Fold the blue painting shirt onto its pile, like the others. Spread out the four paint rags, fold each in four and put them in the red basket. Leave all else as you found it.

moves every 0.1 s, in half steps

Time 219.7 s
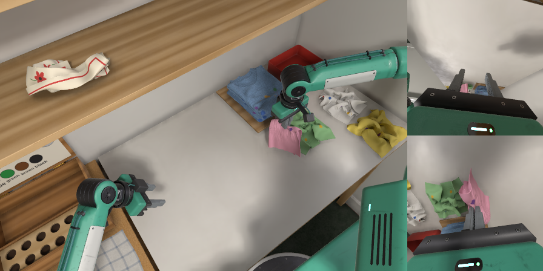C554 R557696400506600503415507448002e647629396 L452694338547582532443500582050e414676232

R450546454505488494500
R456554458505496494500
R453554457505500494500e414492510
R448548458504500492500
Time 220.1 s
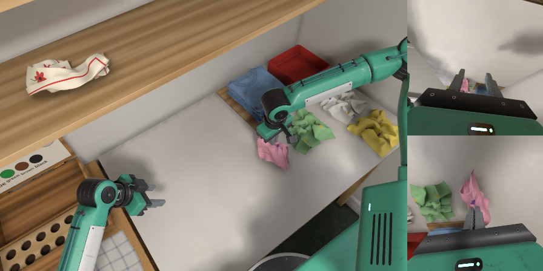C554 R545708389512599508418514444002e630628399 L453694338547582532443500582050e414676232

R443540457504500492500
R440538457505500494500
R440534457505500494500
R440534457505500494500e398502487
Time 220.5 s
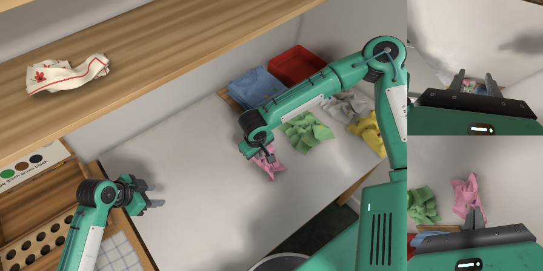C554 R532715380517598512419521445002e609629399 L452694338547582532443500582050e414676232

R440534457505500494500
R440534457505500494500
R440532457505500494500
R440532457504500495500
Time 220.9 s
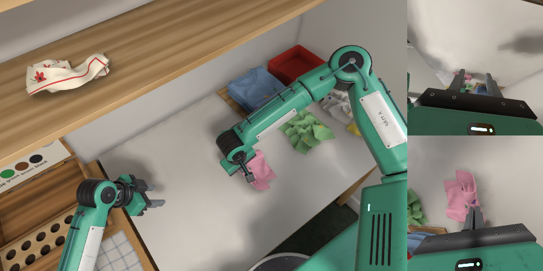C554 R518722371523596515421527446002e587631395 L452694338547582532443500582050e414676232

R443530457504500495500e415516470
R449528463e424516468
R459522470503500498500
R473516480
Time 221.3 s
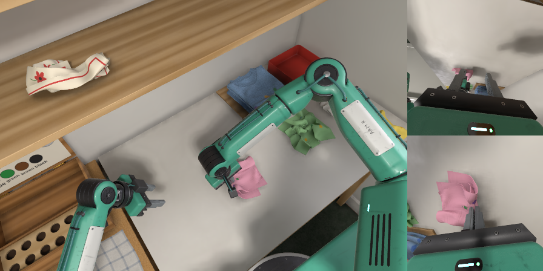C554 R508728364526595518421531447002e572635389 L452694338547582532443500582050e414676232

R487508489
hold
hold
hold
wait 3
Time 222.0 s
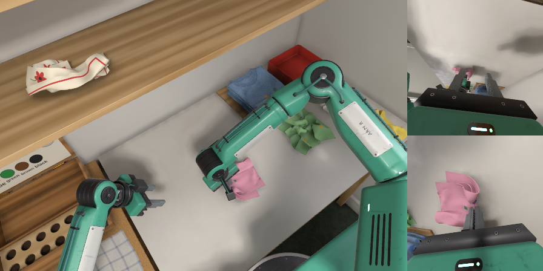C554 R506728363525595518421531447002e569636388 L452694338547582532443500582050e414676232

R504502502
hold
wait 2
R502502499
R499504498498500501500
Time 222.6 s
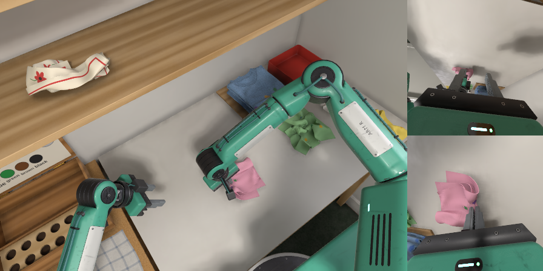C554 R507728363525595517421531447002e570636388 L452694338547582532443500582050e414676232

R498508497
R498510497498500504500
R500508497498498504500
R500506497498498504520
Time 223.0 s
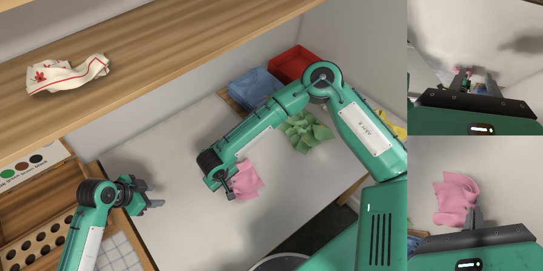C554 R506730363523596516421528445004e570637389 L452694338547582532443500582050e414676232

R497504495498500501500
R493502493500500500516
R493500493
R495498493
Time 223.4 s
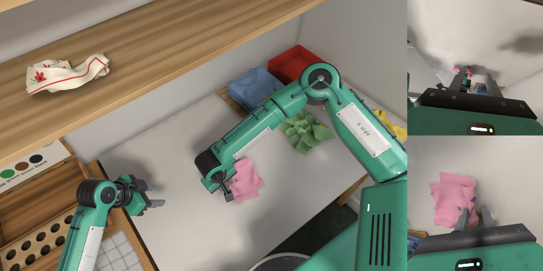C554 R504730361523596516421528445030e569638388 L452694338547582532443500582050e414676232

R497484495500500503500
R497468495496500505504
R499452496496500508500
R504440495494498509500e532466504
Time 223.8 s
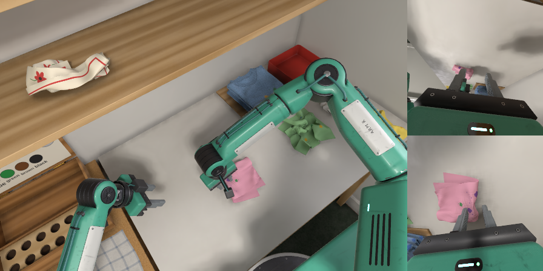C554 R503722360519597514420523445034e571635389 L452694338547582532443500582050e414676232

R513434498494488512500e545462508
R527436500494478512504
R546440507496474512500
R560446512496472512500
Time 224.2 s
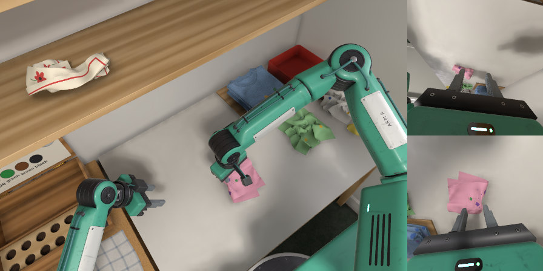C554 R510708361508599512428514432038e584628392 L452694338547582532443500582050e414676232

R568454516496472512500
R569464518495472511500e599490523
R560476519498472511500
R552486517498472511503
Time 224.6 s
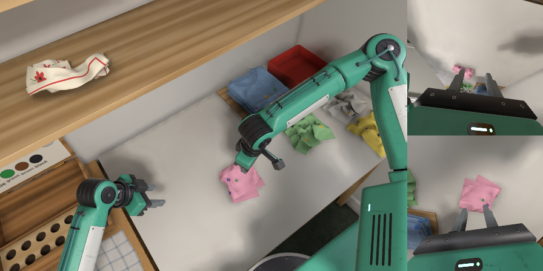C554 R523701365497599510443507418038e605625397 L452694338547582532443500582050e414676232

R545492519500470510500
R544494520500470510500
R543496519501472512500
R543496519501472512500
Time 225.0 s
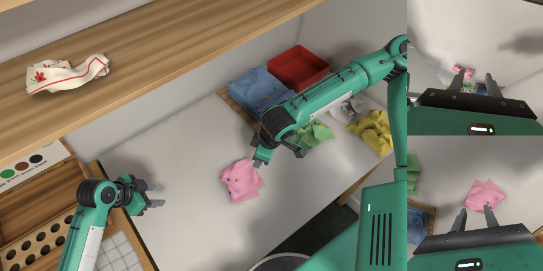C554 R531699369488599509460503409041e622630400 L452694338547582532443500582050e414676232

R540498518500472510500e577520505
R538498519500472510500e573520500
R535498519501472512500
R532500517500476510500
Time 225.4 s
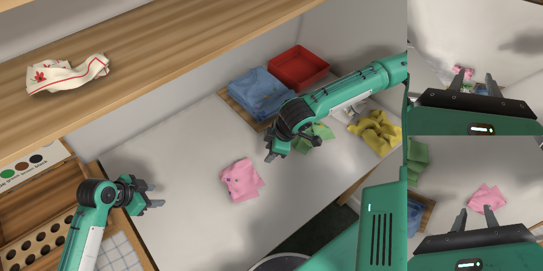C554 R539699374477597505482501402041e638635401 L452694338547582532443500582050e414676232

R524500513500482507500
R516500508501486504500
R510502503
hold
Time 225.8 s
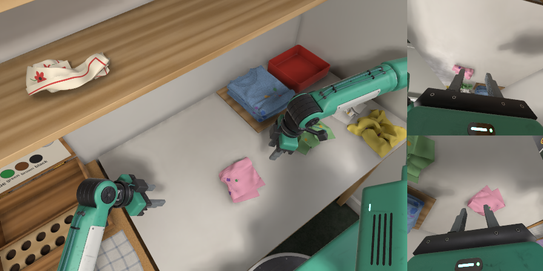C554 R542699375474597503490500400041e646639400 L453694338547582532443500582050e414676232

R503502500500500500500
hold
hold
R499502498500506500500
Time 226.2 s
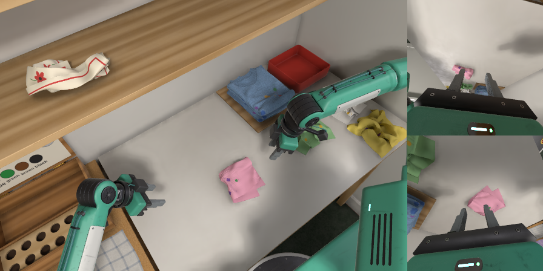C554 R542699376475597503490500401041e646639400 L453694338547582532443500582050e414676232

R497502495499510498500
R494504495497516495500
R492506496495522493500
R489510495495526493500
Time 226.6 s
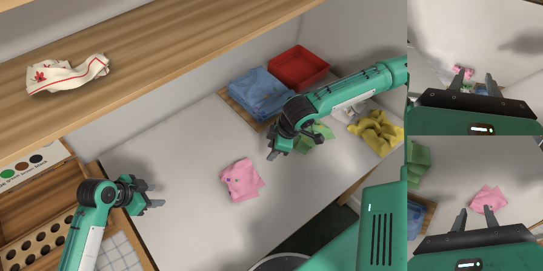C554 R540699375478598504476498403041e642637401 L452694338547582532443500582050e414676232

R489514495495528493497
R491518494495528493500e467486501
R491520494497528492500
R493522493497528492500
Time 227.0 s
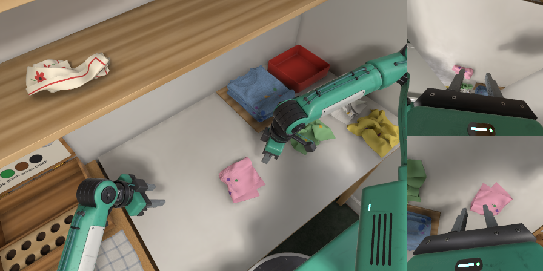C554 R538703374485599505457498410038e635635401 L453694338547582532443500582050e414676232

R493526493495528493500
R492528496495528493500
R492530496495528493500
R494532495495528493500
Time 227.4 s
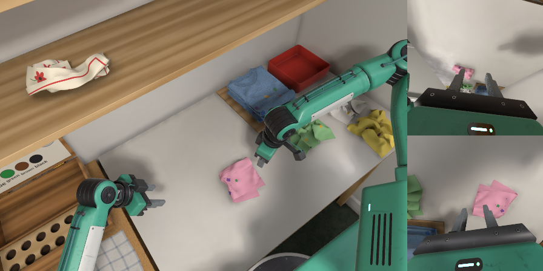C554 R536709373491600504438497421038e628635402 L452694338547582532443500582050e414676232

R495534493495528493500
R494534495495528493500e470502502
R494536495495528493497
R497536495495528493500
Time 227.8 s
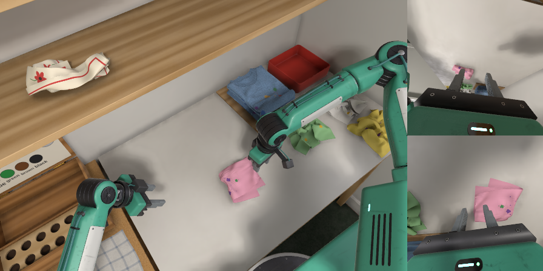C554 R534716372497600502423499436035e621636403 L452694338547582532443500582050e414676232

R497538495495528493500
R495542496497524495500
R494546495498518497500
R496548498500514500500
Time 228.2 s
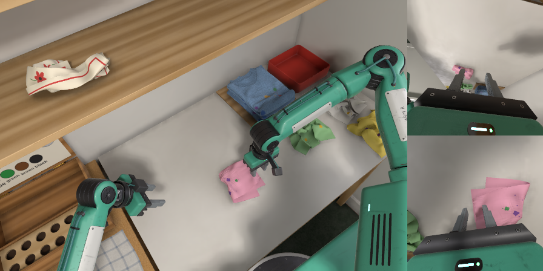C554 R533725371500600500414500449035e615640404 L452694338547582532443500582050e414676232

R499548498500510500500e483516504
R500540497
R502528499
R502514499501500502500
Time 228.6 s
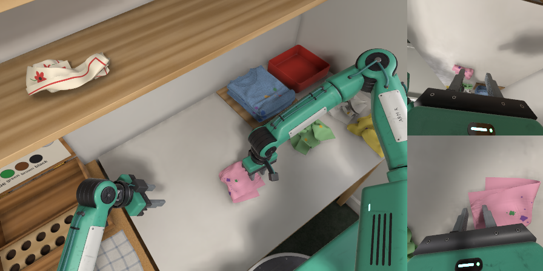C554 R532732371500600500412500452035e613643405 L452694338547582532443500582050e414676232

R504510499501500502497
hold
R503510500499500498491
hold
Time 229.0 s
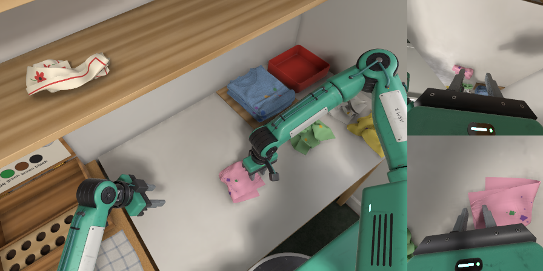C554 R532732371499600499412499452028e613644405 L452694338547582532443500582050e414676232

hold
hold
R506508501502500499495
hold
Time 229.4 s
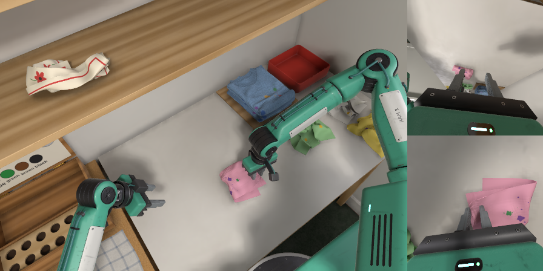C554 R532732371499600500412499453022e613644405 L452694338547582532443500582050e414676232

R506510501500500497494
hold
R506508501502500499492
R506508501502500499492
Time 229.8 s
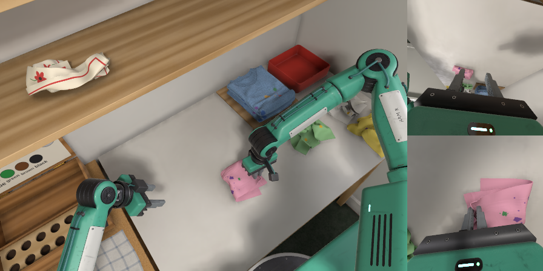C554 R532732371499600500412499453008e613644405 L452694338547582532443500582050e414676232

R506508501500500497495
hold
R504508499502498499500
hold
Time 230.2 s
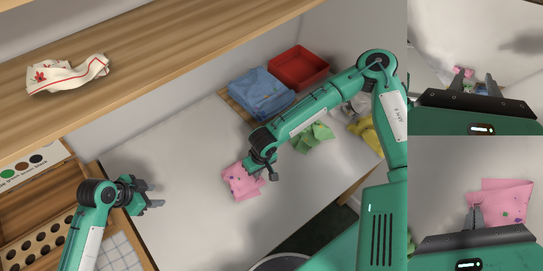C554 R532732371500600500412500452003e613644405 L452694338547582532443500582050e414676232

R504506499
R504506499499500498490
R504504499
hold
hold
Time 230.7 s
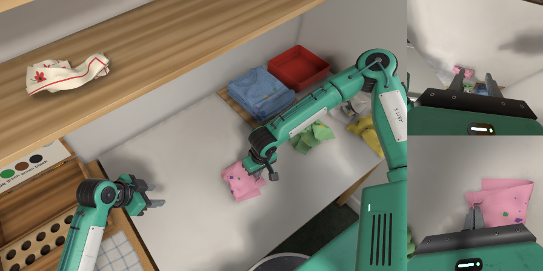C554 R532732371500600500412500453002e613644405 L452694338547582532443500582050e414676232

R503496498
R502486496500502500500
R498476494
R494468492500504500500
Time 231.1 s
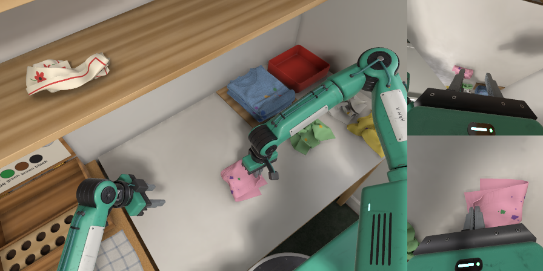C554 R532728370500600500411500454002e613642404 L452694338547582532443500582050e414676232

R492470489500504500500
R490474485500506500500
R487478478500508500500
R482482471500510500500e470478489
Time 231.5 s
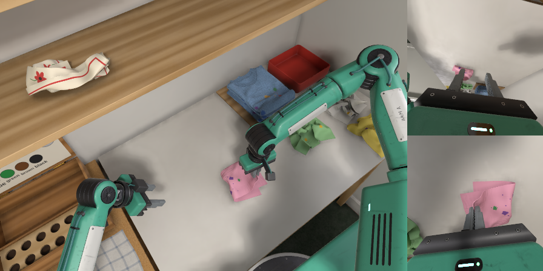C554 R529722366500600500409500458002e610639403 L452694338547582532443500582050e414676232

R480488465500510500500
R479492463500510500500
R481500462500512500500
R485508464500512500500
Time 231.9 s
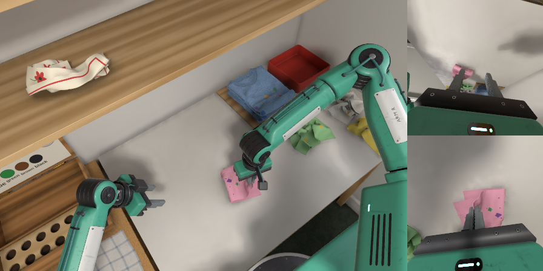C554 R524721359500600500406500466002e602636401 L452694338547582532443500582050e414676232

R490516468500512500500
R498522477500510500500
R510526490501506502500
R520526503
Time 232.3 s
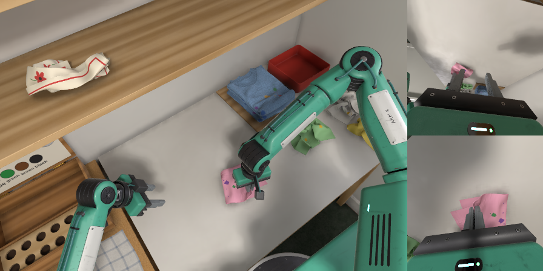C554 R523725355500600500404500471002e598637400 L452694338547582532443500582050e414676232

R523520508
R521516509
R513508505
hold
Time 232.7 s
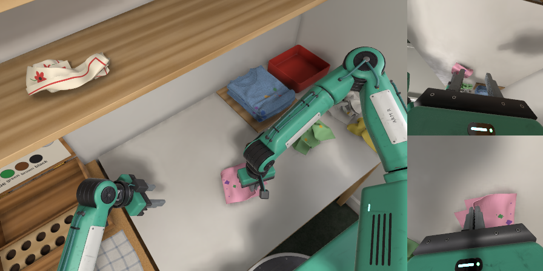C554 R527728356500600500404500472002e601639402 L452694338547582532443500582050e414676232

hold
R503502500
hold
hold
R506504501
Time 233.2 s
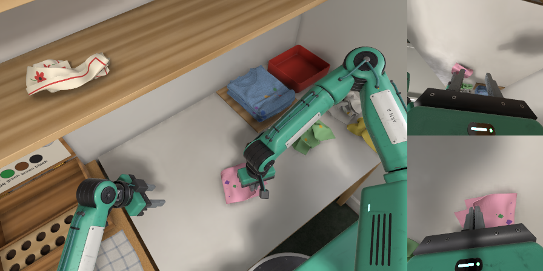C554 R527728357500600500404500472002e601639402 L452694338547582532443500582050e414676232

R509506506500498500500
R514508510500496500500
R517510510500496500500
R516510508500496500500
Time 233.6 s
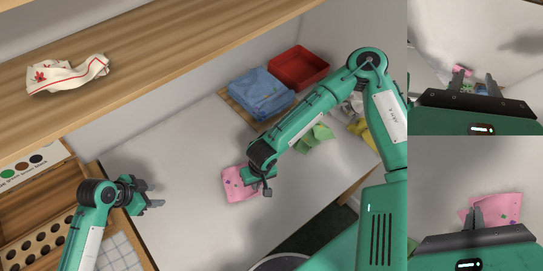C554 R530729359500600500405500469002e604640403 L452694338547582532443500582050e414676232

R513508508500498500518e511498502
R515506507e513494501
R516502506500500500510
R514500502
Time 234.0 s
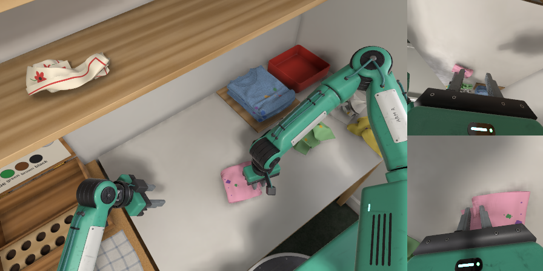C554 R532730360500600500405500468022e607640403 L452694338547582532443500582050e414676232

R508496501
R503488500498498504500
R501480502497496510494
R504474502496494515500
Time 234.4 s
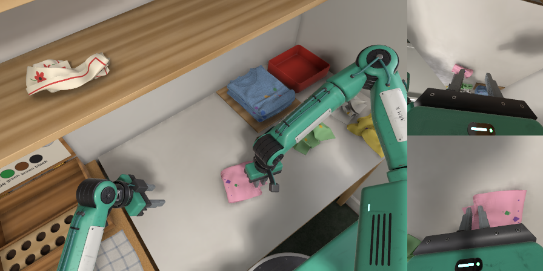C554 R533727360496600499406495467016e611639403 L452694338547582532443500582050e414676232

R508474504494494519494
R514486510492492520500
R518500515490492524491
R520512518488492525500
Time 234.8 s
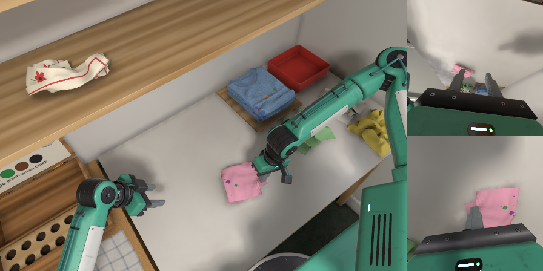C554 R535724362482598493409481463000e625643405 L452694338547582532443500582050e414676232

R517520517490492524500
R511528512
R505532504498498504500e508514501
R500528497
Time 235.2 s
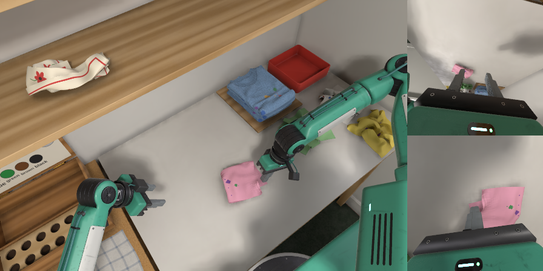C554 R537729365472595487413469460000e635650405 L453694338547582532443500582050e414676232

R499520498
R500512497501502502500
R499506496
R495504493500502500500
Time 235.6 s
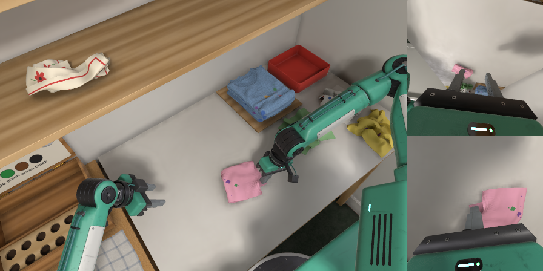C554 R537731365471595488413469461000e635651405 L453694338547582532443500582050e414676232

R492504489499504498500
R491504487500504500500
R492504486500504500500
R492502486500504500500
